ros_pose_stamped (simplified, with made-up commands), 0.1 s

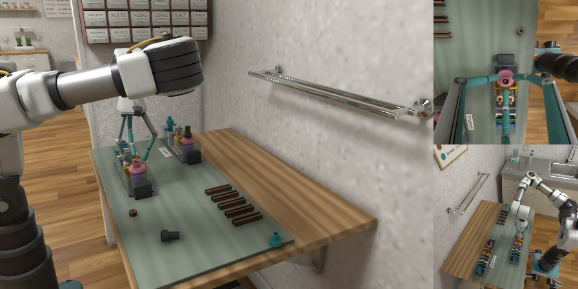R 372 -24 911, -1 0 -100, -87 50 1, 37, tips 0 -26 200, 21 12 199, -21 13 199. Base. Camera 186 -972 1332, 41 83 -38, 90 -44 0
pose: {position: {x: 0.3721, y: -0.0238, z: 0.9112}, orientation: {x: 0.501, y: -0.866, z: -0.004, w: 0.004}}
gripper: {position: 0.0371}
thumb: {thumb_x: 0.0000, thumb_y: -0.0256, thumb_z: 0.1996}
index: {index_x: 0.0213, index_y: 0.0122, index_z: 0.1991}
middle: {middle_x: -0.0213, middle_y: 0.0126, middle_z: 0.1989}
base: {forward: 0.0000, left: 0.0000, turn_left: 0.000}

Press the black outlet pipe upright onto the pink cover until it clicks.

pose: {position: {x: 0.3759, y: -0.0624, z: 0.9263}, orientation: {x: 0.484, y: -0.874, z: -0.020, w: 0.023}}
gripper: {position: 0.0420}
thumb: {thumb_x: 0.0000, thumb_y: -0.0278, thumb_z: 0.1995}
index: {index_x: 0.0234, index_y: 0.0138, index_z: 0.1991}
middle: {middle_x: -0.0241, middle_y: 0.0137, middle_z: 0.1999}
base: {forward: -0.0001, left: 0.0002, turn_left: 0.000}
